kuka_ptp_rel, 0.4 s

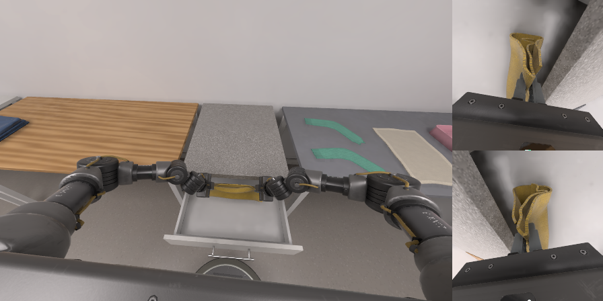R joints 59 31 -99 98 -34 -40 39, 518 -120 108, 41 27 -87, -90 -3 -43, 7. L joints 57 30 -96 98 -37 -43 41, 512 117 107, 41 -25 -88, 91 2 42, 8. Torso joints 806. Base. Head 5 48. Camera 129 7 828, 67 6 -74, 9 -100 0

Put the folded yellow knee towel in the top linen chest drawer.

R: PTP_REL {A1 -2.06, A2 1.02, A3 -3.44, A4 2.75, A5 7.47, A6 -4.00, A7 -3.70}
R: GRIP(4.1)
L: PTP_REL {A1 -2.84, A2 1.16, A3 -2.40, A4 2.57, A5 7.49, A6 -4.04, A7 -4.74}
L: GRIP(7.6)
SET_torso({t1 -2.1})
